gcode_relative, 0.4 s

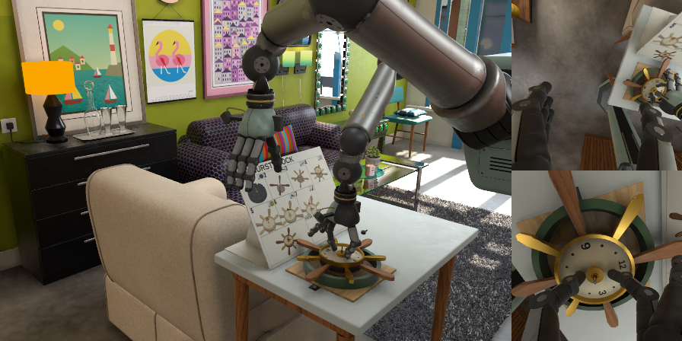R 429 64 69, 3 -2 -100, 96 -28 3, 32, tips 0 -26 145, 23 102 129, 0 24 146, -23 102 129. L 478 366 351, 0 0 -100, 9 -100 0, 126, tips 0 76 145, 23 -74 147, 0 -74 147, -23 -74 147. Base. Camera -109 1091 640, 61 -74 -29, -77 -64 1

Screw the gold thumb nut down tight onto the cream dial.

T1 G91 G1 X0.0 Y0.8 Z0.5 A0.2 B-0.1 C-2.5 S28.8
T1 M100 (thumb) 0.0 3.5 0.1
T1 M100 (middle) 0.0 -2.2 0.2
